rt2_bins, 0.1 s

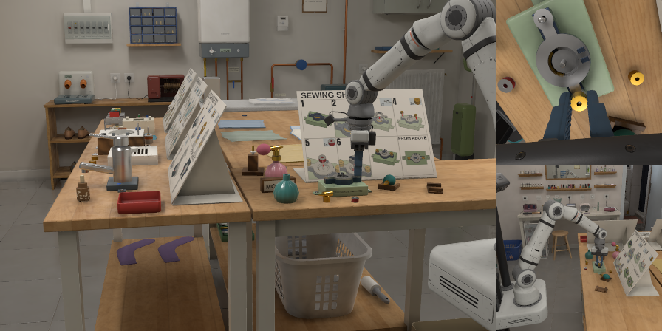R 554 177 63, 0 0 -100, 90 -44 0, 17. Base. Camera -945 974 460, 93 -29 -22, -30 -95 0

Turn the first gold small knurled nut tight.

0 128 128 128 128 128 104 193 128 128 128
